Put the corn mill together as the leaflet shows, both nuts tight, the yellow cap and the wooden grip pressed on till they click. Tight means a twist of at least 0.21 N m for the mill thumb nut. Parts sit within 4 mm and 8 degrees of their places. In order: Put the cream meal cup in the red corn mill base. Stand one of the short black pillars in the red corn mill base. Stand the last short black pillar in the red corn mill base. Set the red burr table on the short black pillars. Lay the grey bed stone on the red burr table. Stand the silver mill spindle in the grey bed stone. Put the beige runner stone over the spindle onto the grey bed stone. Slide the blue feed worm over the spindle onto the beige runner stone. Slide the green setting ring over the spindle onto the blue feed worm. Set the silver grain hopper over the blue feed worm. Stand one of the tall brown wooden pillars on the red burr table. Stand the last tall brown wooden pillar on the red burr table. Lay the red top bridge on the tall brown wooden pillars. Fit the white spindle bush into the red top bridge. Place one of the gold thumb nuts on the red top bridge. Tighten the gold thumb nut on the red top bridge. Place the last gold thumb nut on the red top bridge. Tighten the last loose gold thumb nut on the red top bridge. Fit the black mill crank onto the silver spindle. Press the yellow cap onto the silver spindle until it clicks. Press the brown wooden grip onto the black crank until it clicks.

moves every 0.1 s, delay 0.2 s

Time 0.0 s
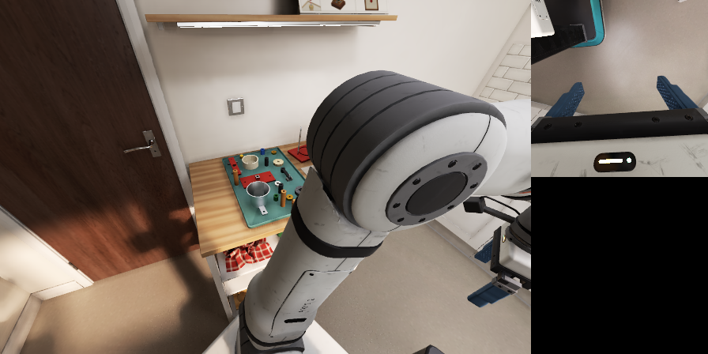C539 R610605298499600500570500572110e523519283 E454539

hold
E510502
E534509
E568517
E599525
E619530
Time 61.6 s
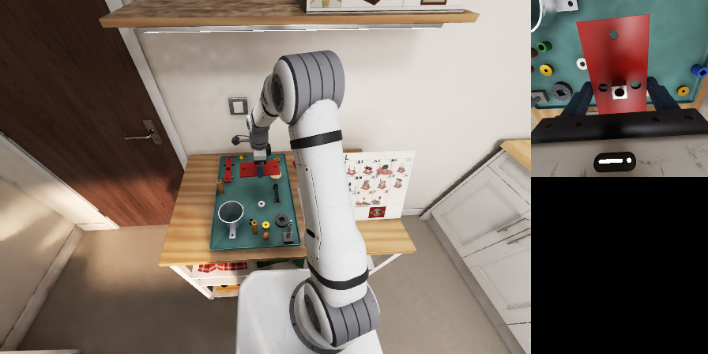C550 R497655395500600499489501599080e518536328 E498550

R552479514501498500500
R553482515501497500500
R553485515500497500500
R553488515500497499500
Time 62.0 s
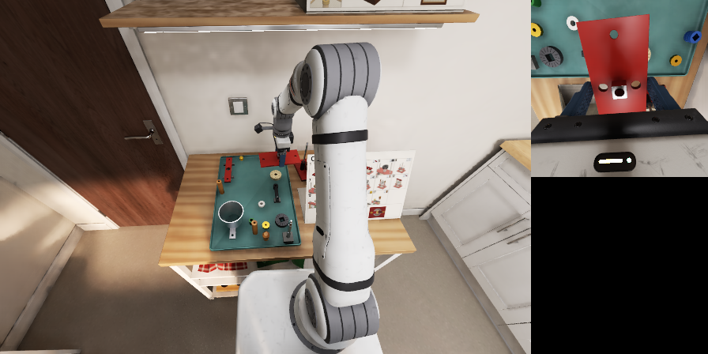C550 R518646401500600500486500599080e528533326 E498550

R554490515500497499500
R554490515500497500500
R554492515500497500500
R551495514
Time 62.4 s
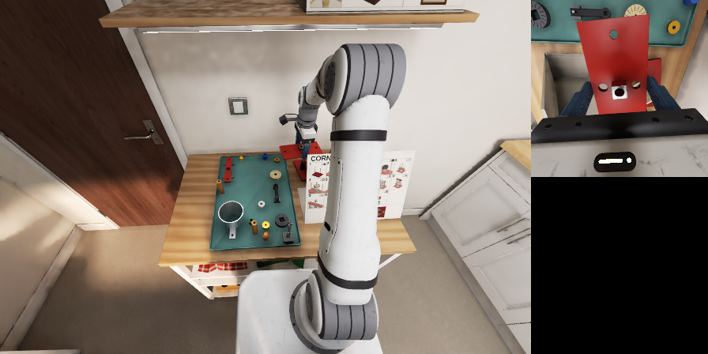C550 R540641408500600499481501598080e538534328 E498550

R546498512500498499500
R533502509501498500500
R520505506
R508504502
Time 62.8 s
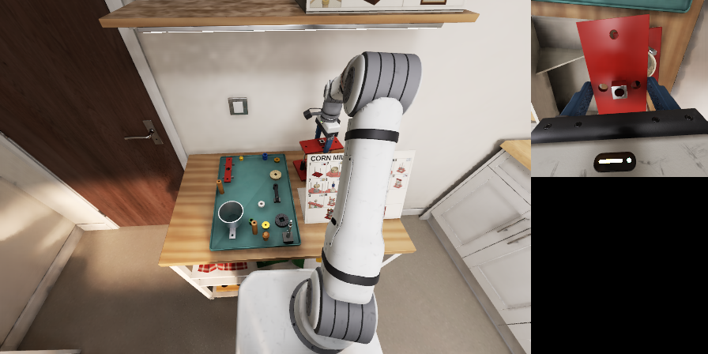C550 R562639414500600499477501597080e548538333 E498550

R502500500
hold
hold
hold
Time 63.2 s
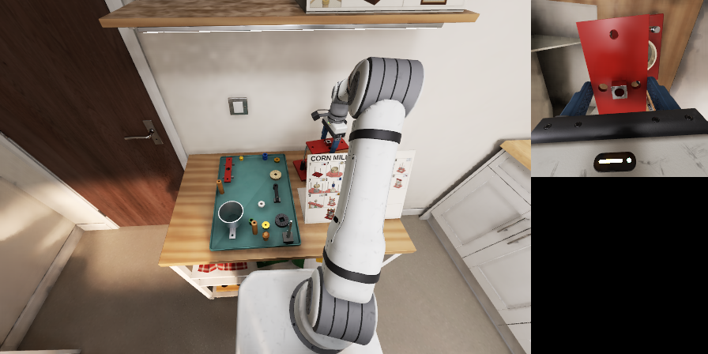C550 R567642415500600500476500597080e551541334 E498550

hold
R500497499
hold
R500497499
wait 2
R497498511
R494498523
R493500529
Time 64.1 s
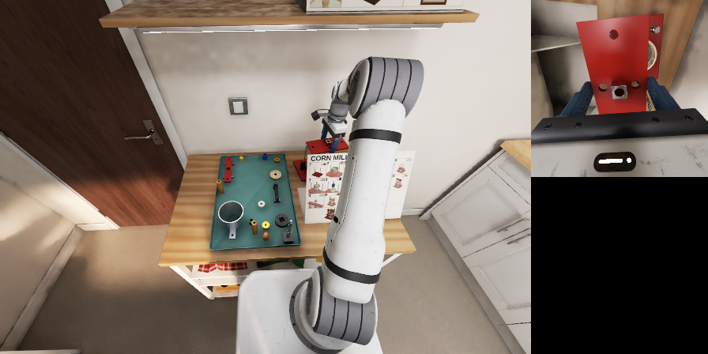C550 R567641415500600500476500597080e551540334 E498550

R494500527
R496499519
R497499511
R499500503
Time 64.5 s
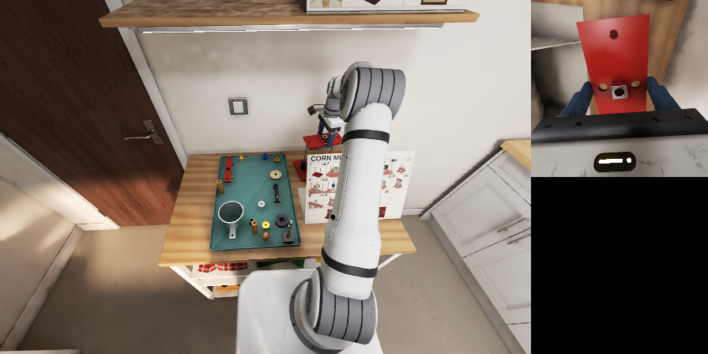C550 R565642426500600499476501597080e550548341 E498550

R500500500
R500501499
R500503499
R500504499
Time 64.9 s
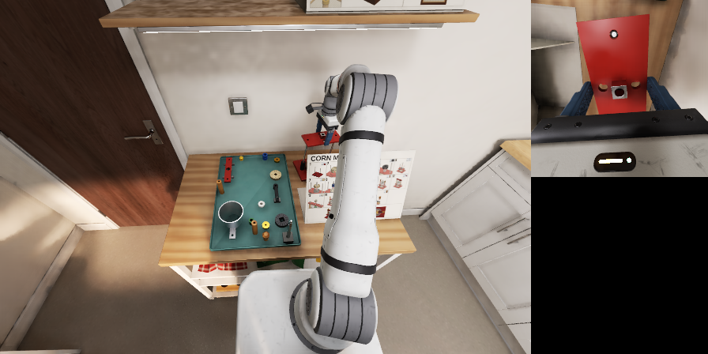C550 R564643429500600500476500597080e550550344 E498550

R500504499
hold
R500499500
hold
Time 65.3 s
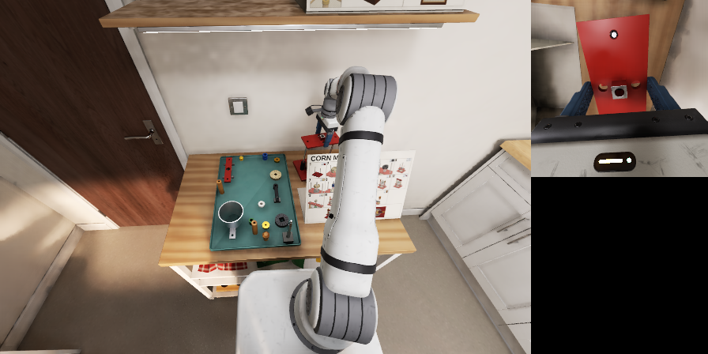C550 R564645429500600500476500597080e550551344 E498550

hold
R500507499
R500518499
R500526499
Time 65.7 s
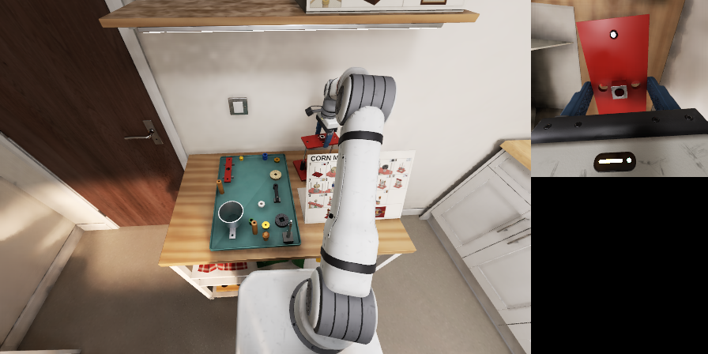C550 R564646429500600500476500597080e550551344 E498550

R500526500
R500526499
R500526499
R500527499
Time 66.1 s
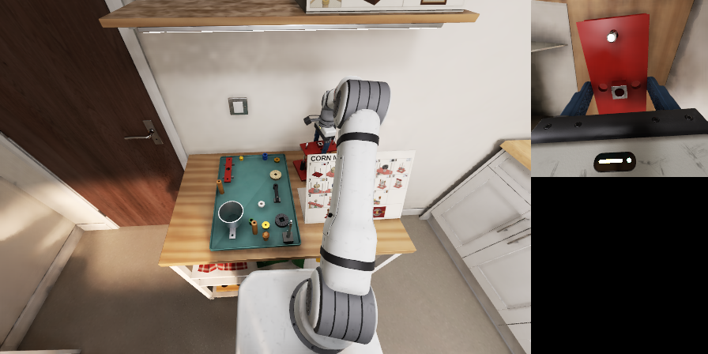C550 R564657429500600500476500597080e550555347 E498550

R500526499
R500524499
R500521499
R500515499
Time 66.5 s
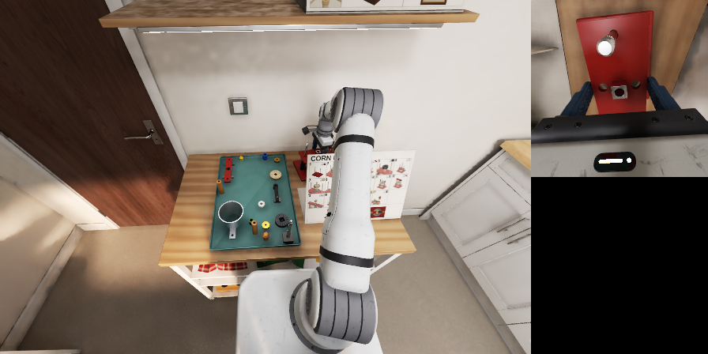C550 R564670429500600500476500597080e551561351 E498550

R500510500500500499514
R500503500500500500512
R499499499500500500500
R500500499
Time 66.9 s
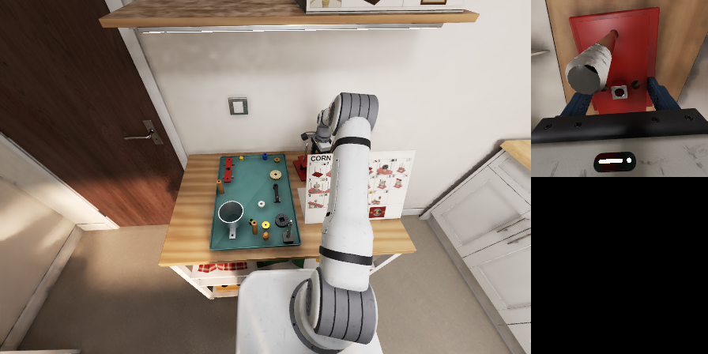C550 R564676429500600500476500597082e551565354 E498550

hold
hold
hold
R500490499
R500479499
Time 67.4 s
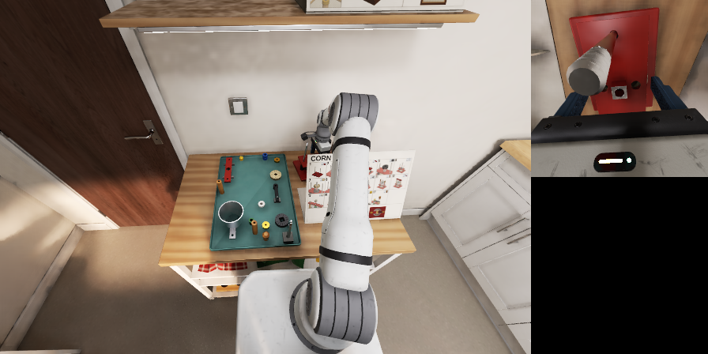C550 R564676429500600500476500597092e551565354 E498550

R500468499
R496463499500501500484
R482468496500504499500
R465478491500508499500
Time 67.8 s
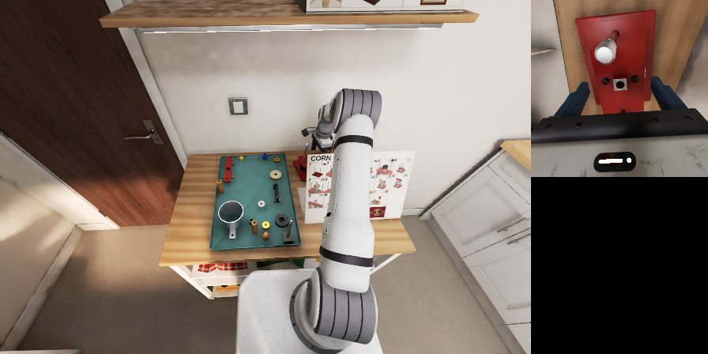C550 R564669429500600500476500597092e551561351 E498550

R454488486500511498500
R451494483500512498500
R452497479500513498500
R453497475500514498500
